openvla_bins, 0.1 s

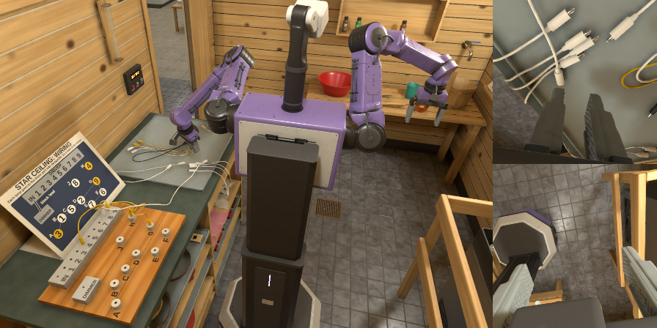R 673 -168 1292, -1 79 62, 97 15 -18, 94. L -240 -75 1569, 16 60 79, -69 -50 52, 24. Base. Camera 1023, 1 -79 -62

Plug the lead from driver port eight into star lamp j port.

128 128 128 128 128 128 255 131 130 131 129 128 126 64 128 128 128
